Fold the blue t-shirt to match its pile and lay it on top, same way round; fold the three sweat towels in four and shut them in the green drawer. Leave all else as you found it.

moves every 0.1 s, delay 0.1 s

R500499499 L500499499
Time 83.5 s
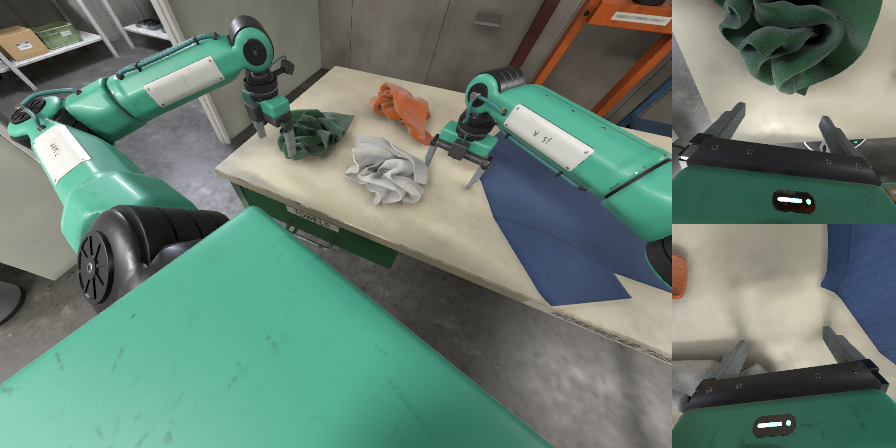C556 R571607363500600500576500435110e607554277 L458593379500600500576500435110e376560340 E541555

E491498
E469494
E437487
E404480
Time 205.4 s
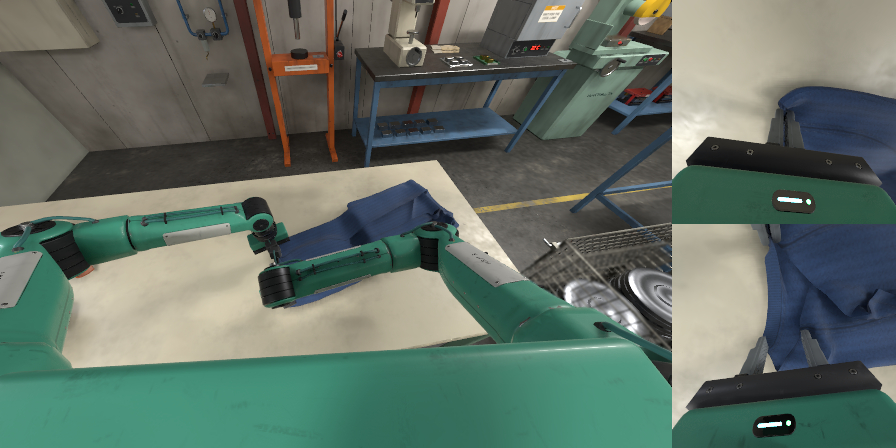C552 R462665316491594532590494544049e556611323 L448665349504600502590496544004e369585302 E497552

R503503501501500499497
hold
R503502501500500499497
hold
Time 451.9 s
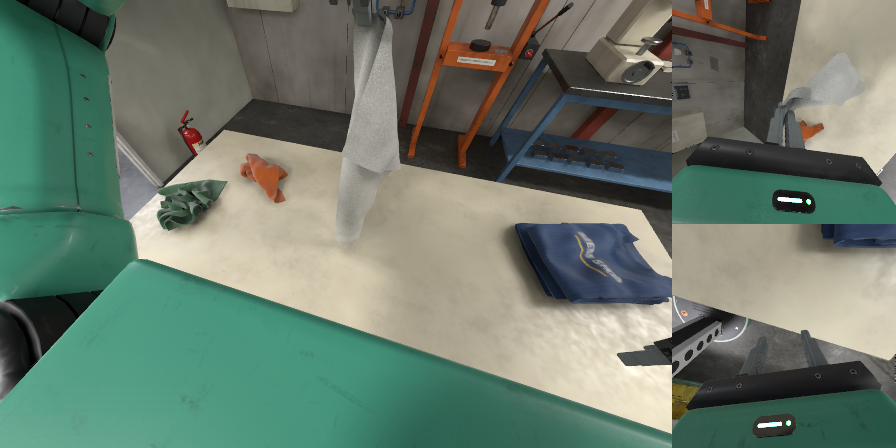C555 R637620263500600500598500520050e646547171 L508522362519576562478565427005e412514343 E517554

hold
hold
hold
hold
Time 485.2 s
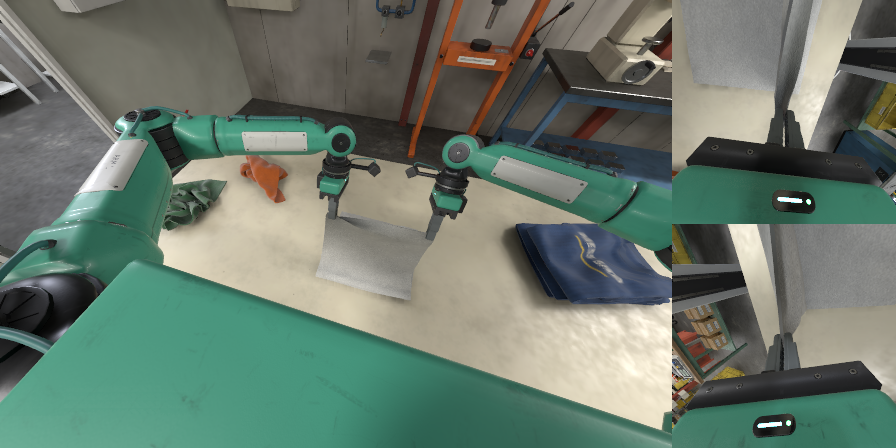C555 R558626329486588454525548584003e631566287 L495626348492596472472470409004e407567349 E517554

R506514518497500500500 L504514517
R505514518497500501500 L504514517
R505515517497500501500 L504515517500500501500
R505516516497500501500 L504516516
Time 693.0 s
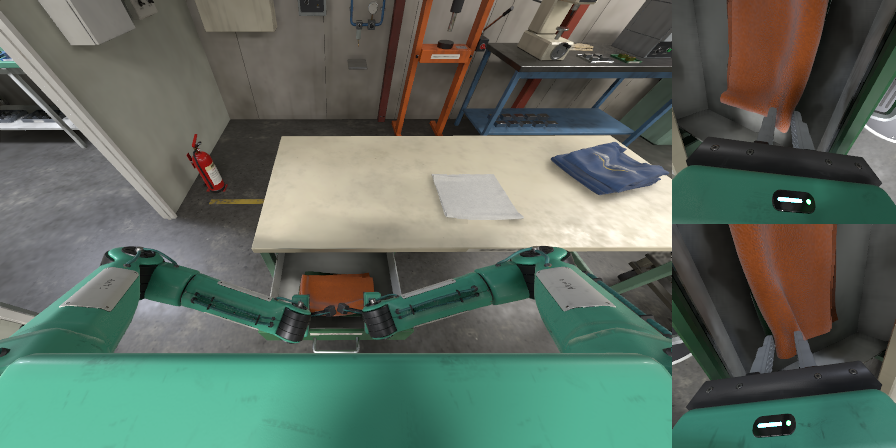C552 R524694314500590543499457590030e609610305 L471693313499590543501543410030e387611304 E500552

R500497498499500500500 L499497498498500500500
R500497498498500500500
L500499499
hold
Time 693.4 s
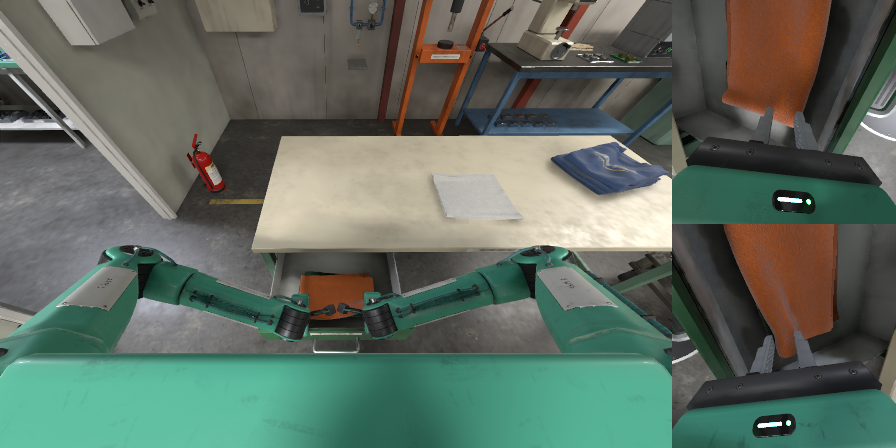C552 R524693313500591541499459591030e610609305 L471692313500591541501541409030e386610304 E500552

hold
hold
R501490497497500500500 L499489497496500500500
R501480494494500500500e505487507 L499480495493500500500
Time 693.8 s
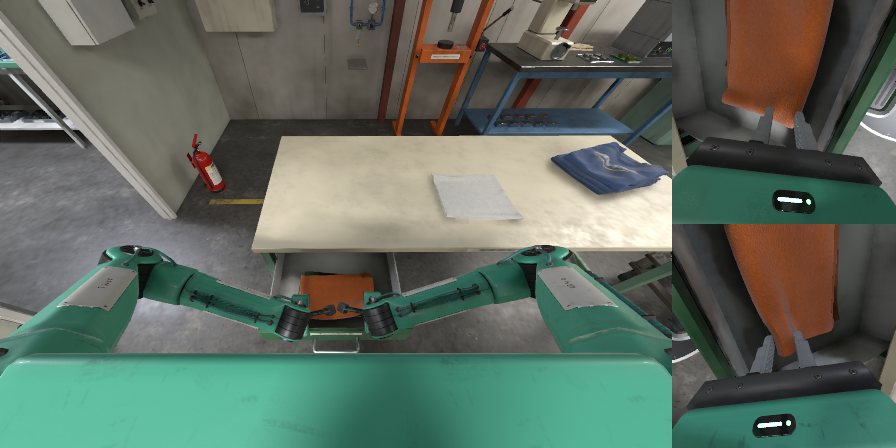C552 R524693313500592540499460592030e610609305 L471692312500592540501540408030e386610304 E500552

R502477494492500500500e506484508 L498477494493500500500
R503478495492500500500e507484506 L497478495492500500500
R508480500493500500500 L493480500493500500500
R512482505493500500500 L488483505493500500500
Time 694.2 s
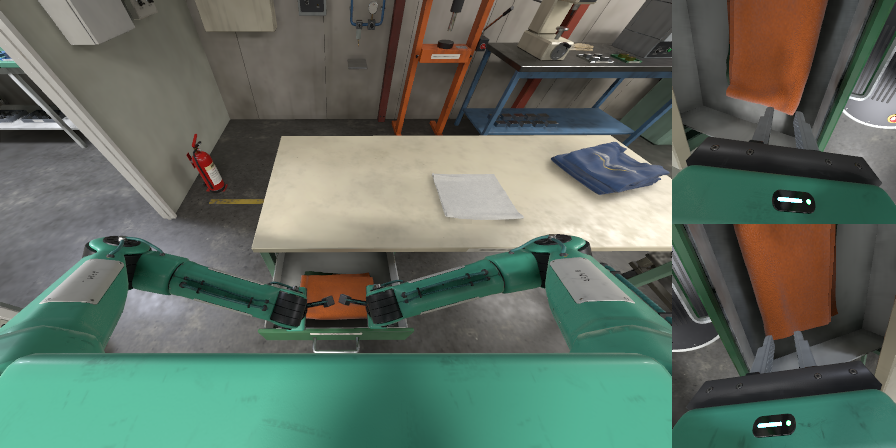C552 R526683311500596529499471596030e613603308 L470682311500596529501529404030e383604306 E500552

R514484507493500500500 L486485507493501500500
R514484507494500500500 L486485508494500500500
R515484507494500500500 L485485507494500500500
R515484506494500500500 L485484507494500500500e486478500
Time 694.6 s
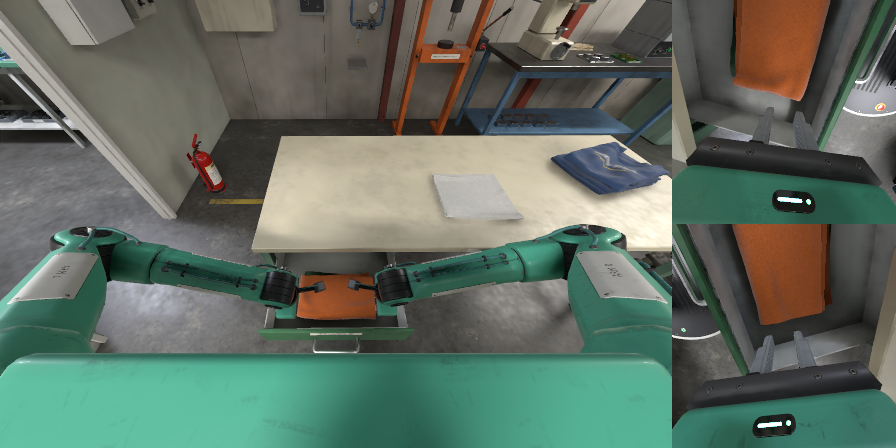C552 R532676314500598519499481598030e620594308 L464675314500598519501519402030e376596306 E500552

R514483507494500500500 L486484507494500500500
R513484507494500500500 L486486507494500500500
R508491504 L492491504496500500500
hold
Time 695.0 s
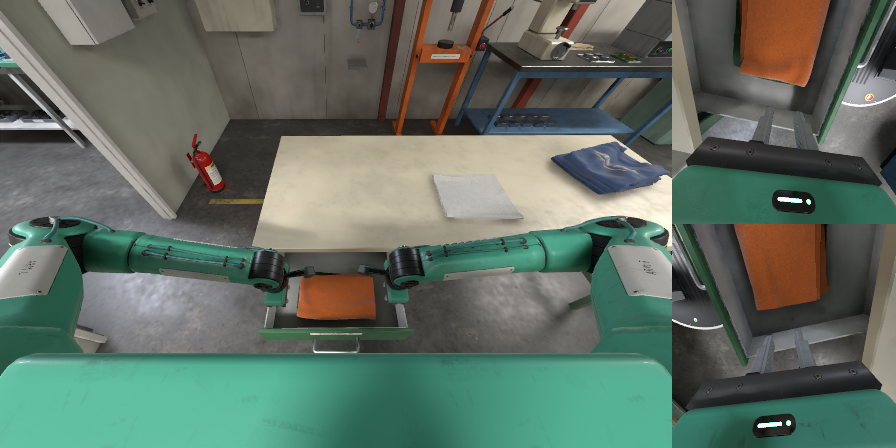C552 R538669318500599511499489599030e626586306 L458669317500599511501511401030e370587305 E500552

hold
R500499499 L500500499
R500498499499501500528 L500499501500501500528
R498494501498506500500 L501494509499505500500
R497490502497512500500 L503489518497510500500
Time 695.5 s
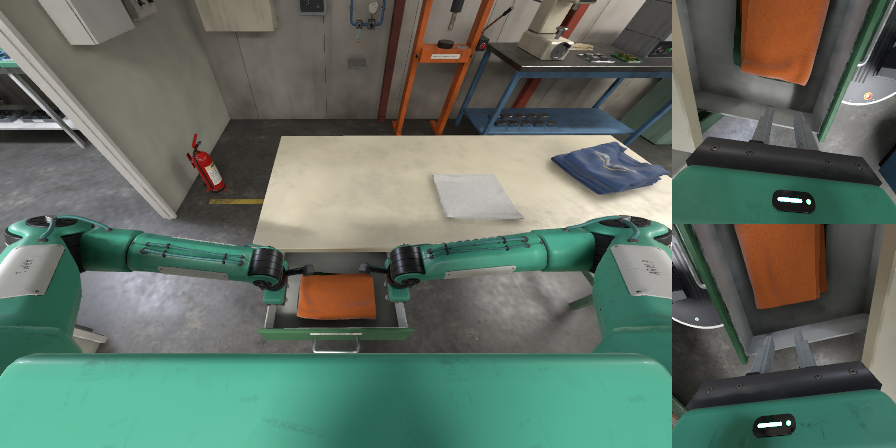C552 R538668318500600509501491600044e626585306 L458668318500600509499509400045e370585306 E500552

R496489502496514500500 L504486522496512501500
R495488503496514501500 L504486523497513501500
R495488503497514501500e497495505 L503486523497513500500
R495488502497514501500 L504487522497512500500
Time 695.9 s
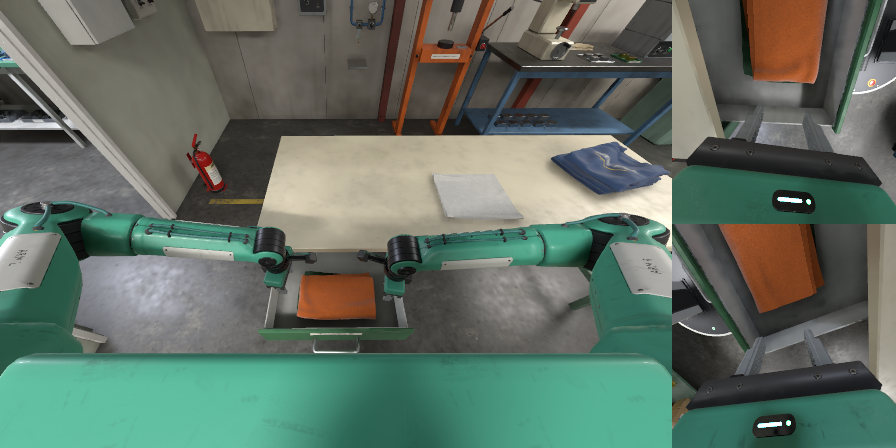C552 R536664319501600504519496598058e625585307 L459664326500600505483505402058e372580309 E500552

R494490502497514501500 L507489522497512501500
R494492502498514500500 L510492524498513501500
R495495502499513500500 L513494526500513500500
R494496503500513500500 L515495526500513500500
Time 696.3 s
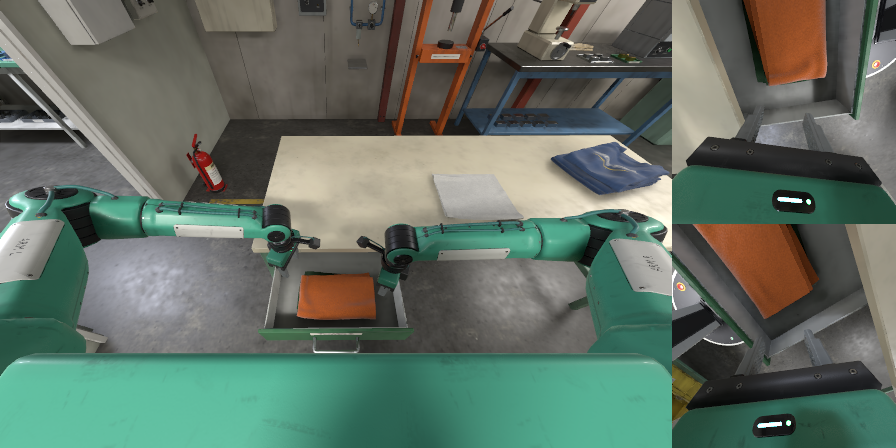C552 R534660321500600500540500592058e624585309 L462659337500600500464500407058e377576314 E500552

R493496503500513500500 L516496526500513500500e520494515
R493496503500513500500 L516496526501513500500
R493497503500513500500 L516497525501513500500
R493497502500513500500 L516496525501513500500
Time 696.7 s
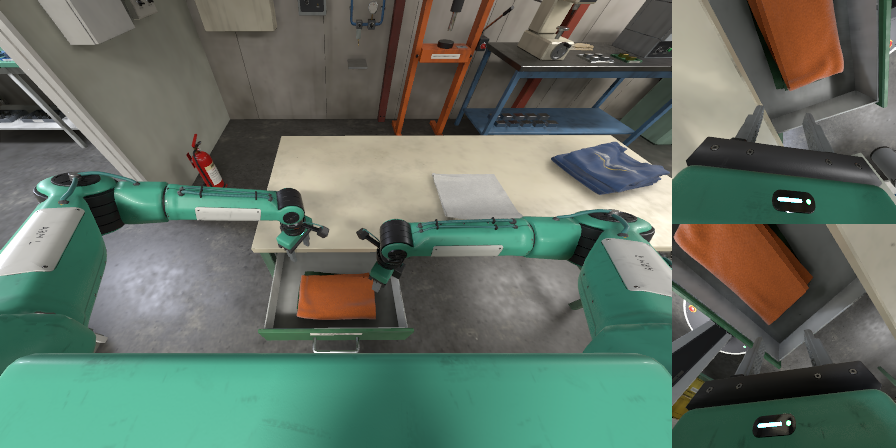C552 R531659322500600500557500582058e621586310 L469658349500600500446500416058e385574321 E500552

R493496502501513500500 L516496526500513500500
R493496503501513500500 L515497526500513499500
R493497503500513500500 L516497526501513499500
R493497503500513500500 L516496525501513500500
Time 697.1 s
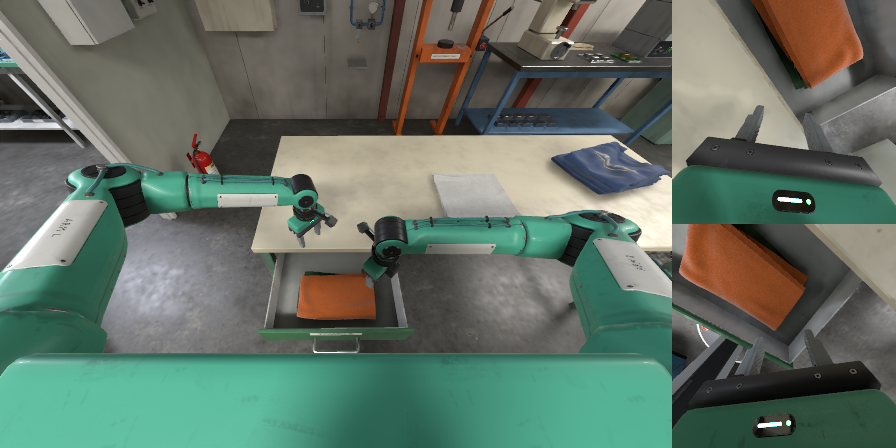C552 R528657324500600500573500569058e618588311 L476656361500600499430499428058e394573325 E500552

R492496504500513500500 L518497521501514500500
R491497505500513500500 L521498517501514500500e526499509
R490498507500513500500 L522499513500514500500e528499509
R489498507500514500500 L523499512500514500500
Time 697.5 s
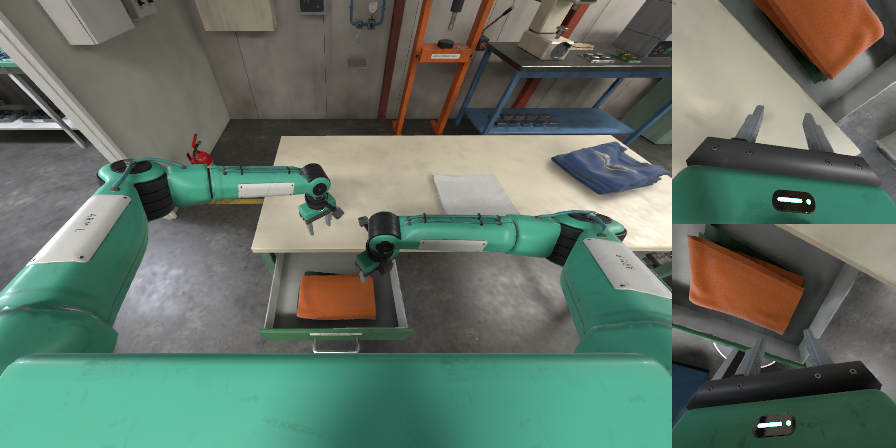C552 R524656326501600500585500552058e615590313 L484655371500600500417500445058e405573330 E500552

R488498507500514500500e489502507 L524499511501514500500
R489498508501513500500 L524499511501514500500
R489498507501513500500 L523499511501514500500
R489499507500514501500 L523499511501514499500
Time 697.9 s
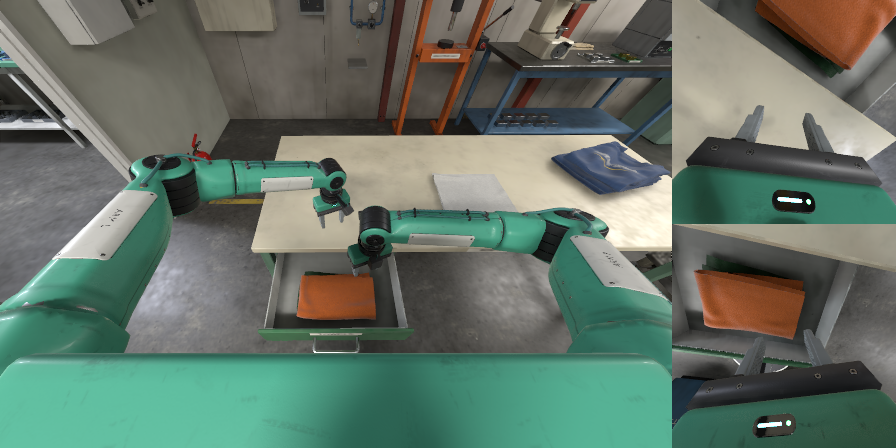C552 R519656330501600500594499534058e610591315 L495655376500600500407500464058e417574332 E500552

R488498507500513501500 L523499511500515499500
R489498507500513500500 L523500511500515500500
R489498508500514500500 L524499512501514500500
R489499507500513500500 L522499511501513500500
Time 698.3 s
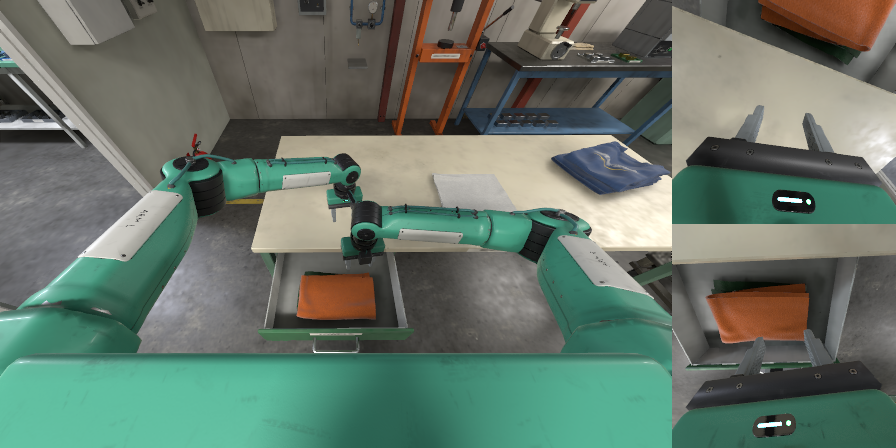C552 R514655333500600500599500513058e606594317 L505655382500600499401500487058e429575334 E500552

R493499503501507500500 L513499506501508500500
R497498500501502500500
hold
hold
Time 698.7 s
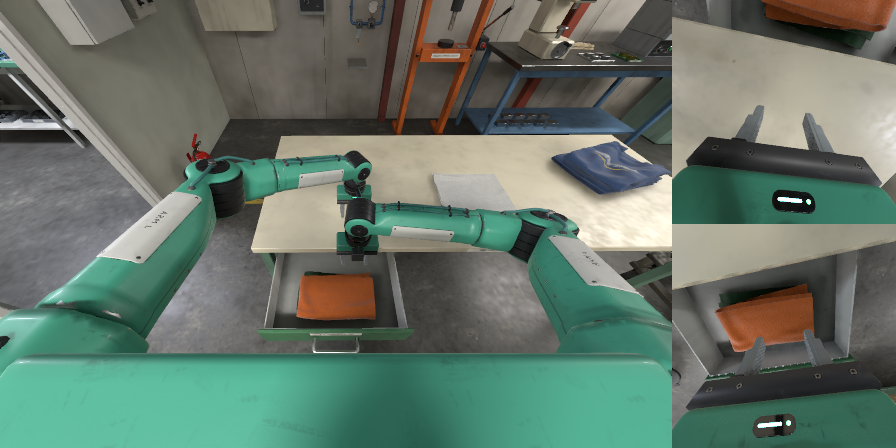C552 R511655335500600500600500501058e602595318 L512655385500600500400500499058e437576333 E500552

hold
R500500500
B501499500
B503494500
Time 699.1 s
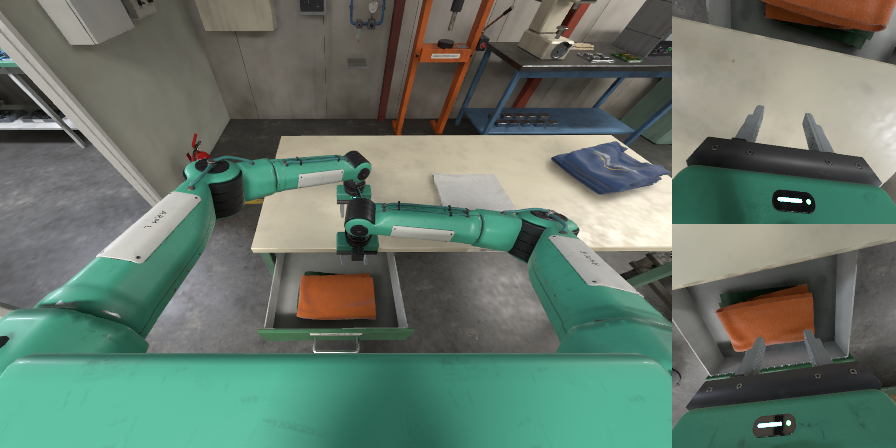C552 R511655335500600500600500501058e603595318 L511655385500600500400500499058e437576334 E500552

B506487500
B509481500
B512475500
B515468500
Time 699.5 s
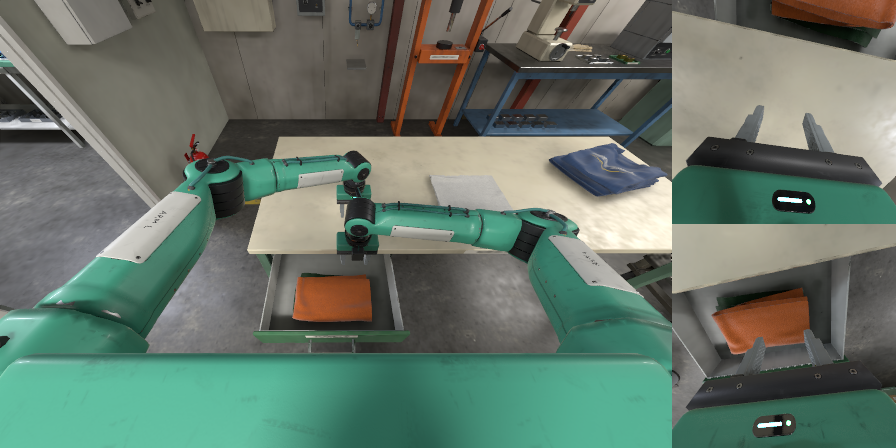C552 R512655336500600500600500501058e603595318 L512655386500600501400500499058e438576334 E500552

B518463501
B520458501
B522453500
B524449500
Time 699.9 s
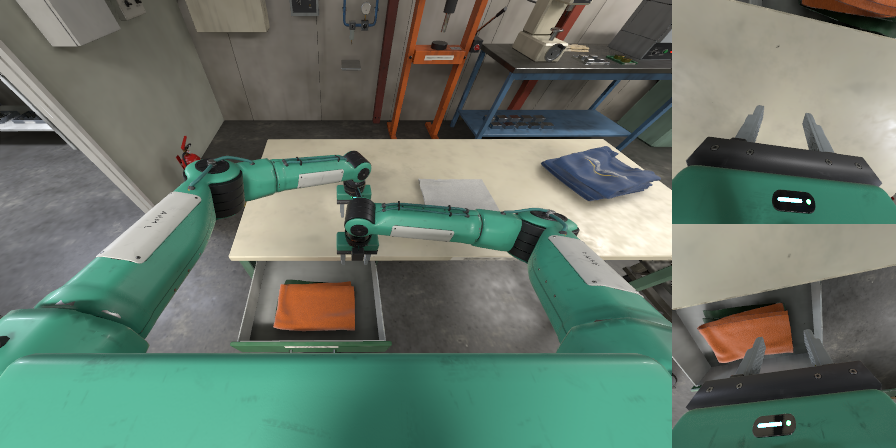C552 R512655336500600500600500501058e603595318 L512655385500600500400500499058e438576334 E500552

B526446500
B528443500
B529439500
B529438500
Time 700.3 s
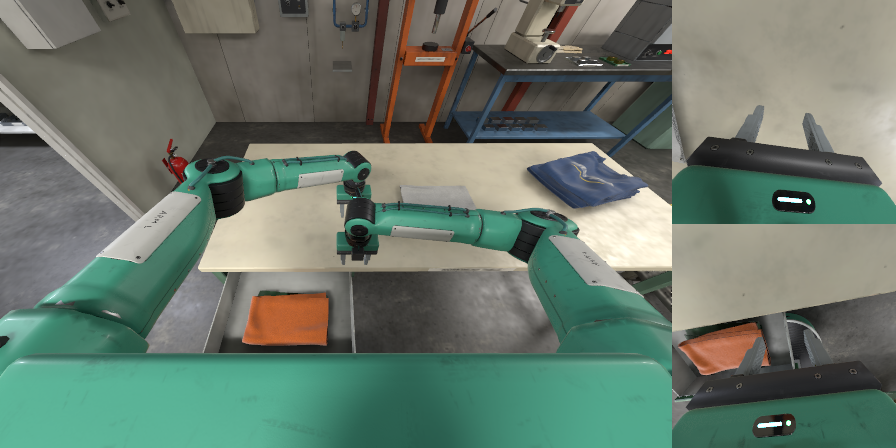C552 R512655336500600500600500501058e603595318 L512655386500600500400500499058e438576334 E500552

B530437500
B531437501
B531436501
B530437500
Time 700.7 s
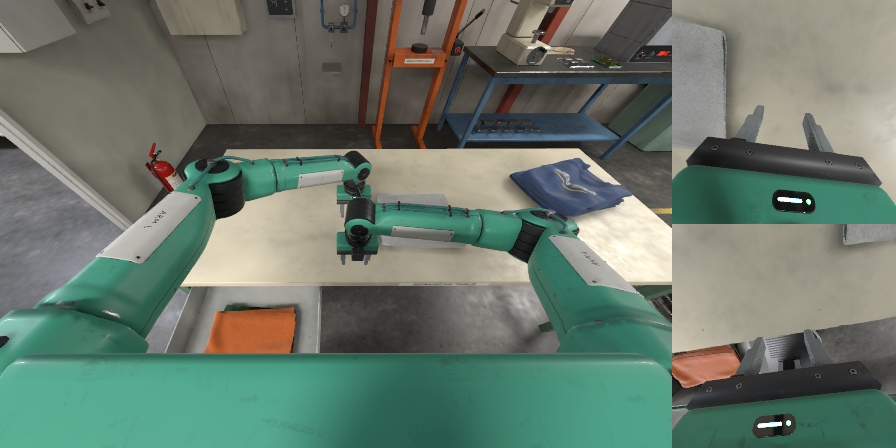C552 R512655335500600500600500501058e603595318 L511655385500600500400500499058e437576334 E500552

B529439500
B528442500
L498498498 B526444500
B525448500
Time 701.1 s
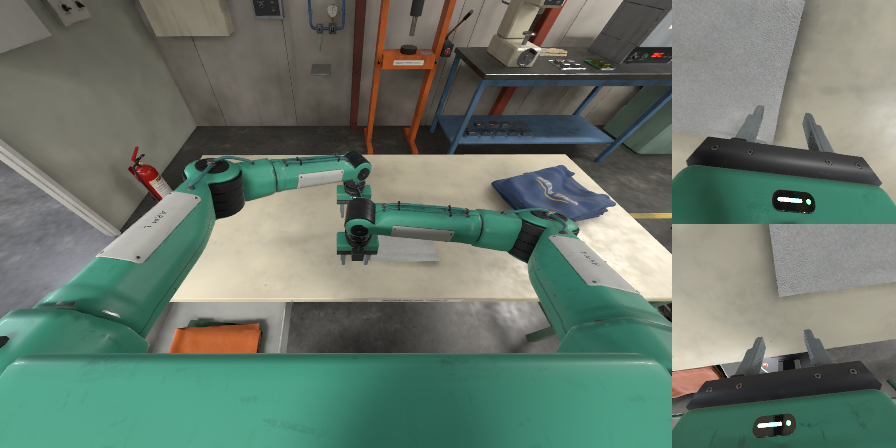C552 R511655335500600500600500501058e602595318 L511655385500600500400500499058e437576333 E500552

B523453500
B521457500
B518462501
B516467501
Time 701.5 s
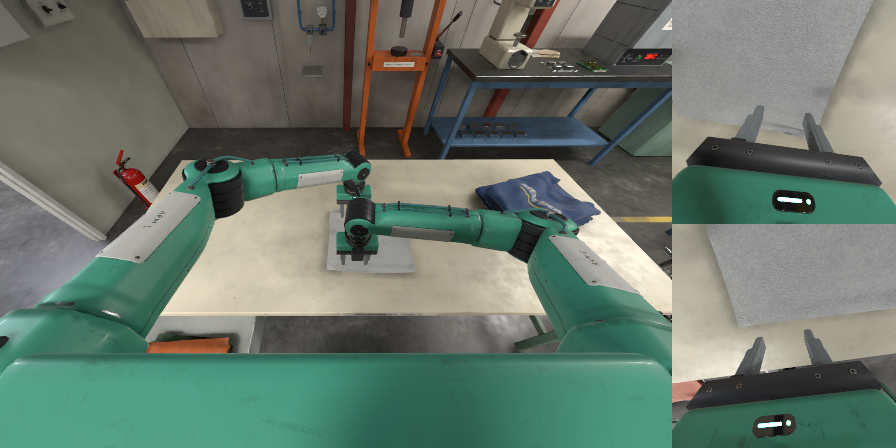C552 R511655335500600500600500501058e602595318 L511655385500600500400500499058e436576333 E500552

B513473500
B510479499
B506486500
B503492500
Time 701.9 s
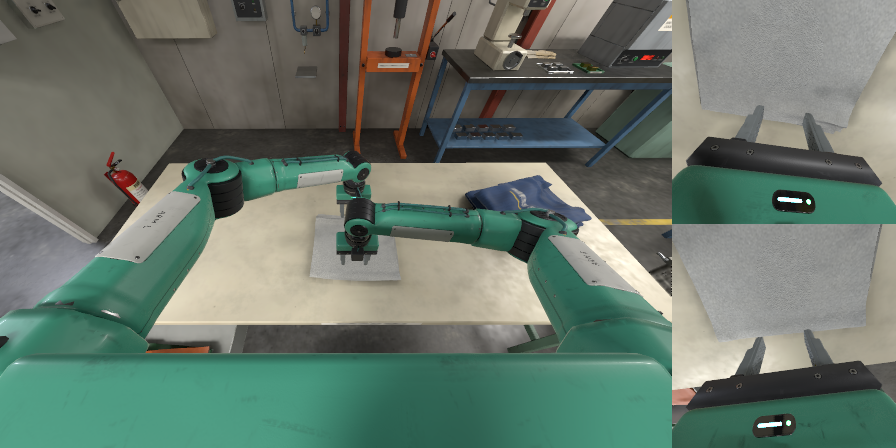C552 R511655335500600500600500501058e602595318 L511655385500600500400500499058e436576333 E500552

hold
hold
hold
hold
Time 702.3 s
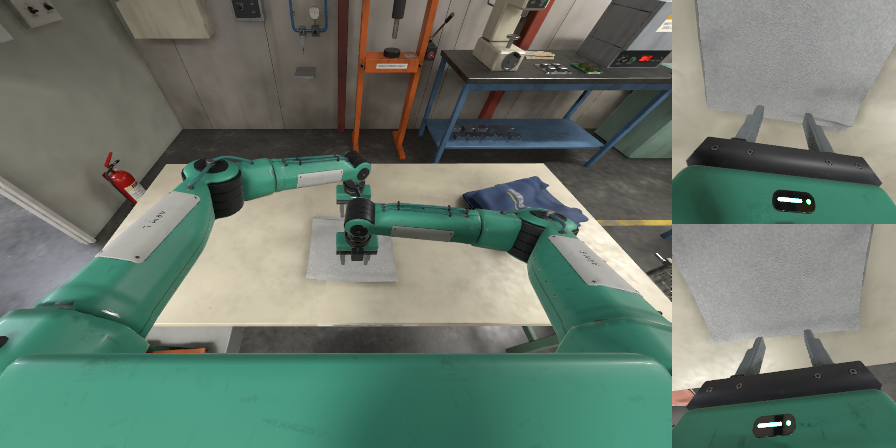C552 R511655335500600500600500501058e603595318 L511655385500600500400500499058e437576334 E500552

hold
hold
hold
hold
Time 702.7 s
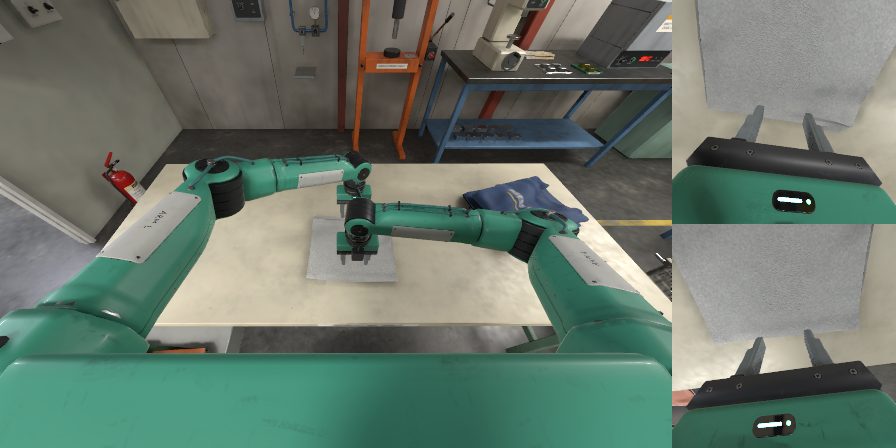C552 R512655335500600500600500501058e603595318 L511655385500600500400500499058e437576334 E500552

R500508499 L498507501
R500517499 L498515503
R500520500500499500500 L498519503500499500500
R500520500 L498518503
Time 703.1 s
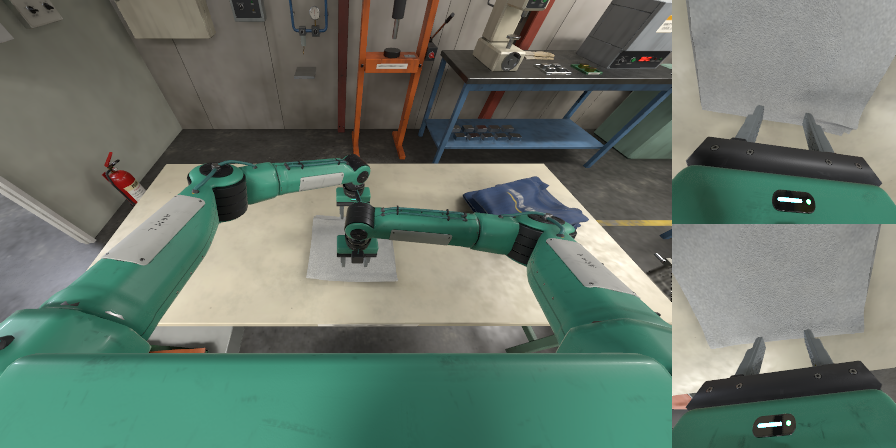C552 R512660335500600500600500501058e603597317 L511660386500600500400500498058e438578333 E500552

R500520499 L498517503
R500518498500499500500 L498516502
R500510499 L498510501500499500500
hold
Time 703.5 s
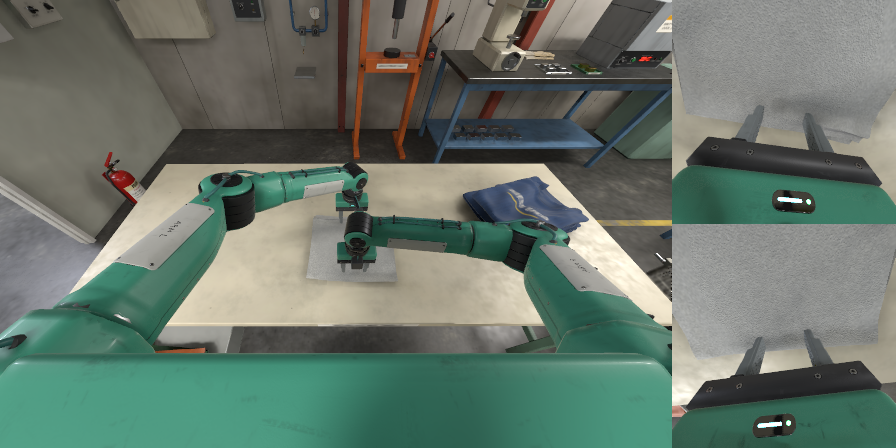C552 R512669335500600500600500503058e602601315 L510667388500600500400500498058e441584332 E500552

R499500499
hold
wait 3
L499498499
hold
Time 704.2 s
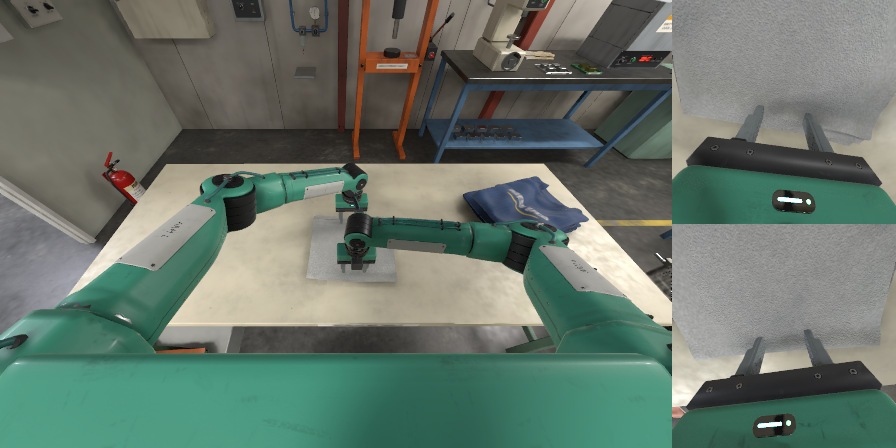C552 R512669335500600500600500503058e602601315 L510668388500600500400500497058e442584331 E500552

hold
hold
R500501499 L500501499
R500504499 L500504499
R500506499 L499505498
